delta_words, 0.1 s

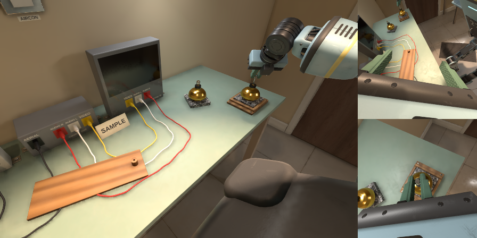R 302 289 617, 8 80 59, 99 -1 -12, 14. L -284 139 66, 71 51 49, 29 42 -86, 110. Base. Camera 1221, 0 64 77, 100 0 0

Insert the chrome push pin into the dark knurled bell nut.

R down 5 near 1 close 14 L right 0
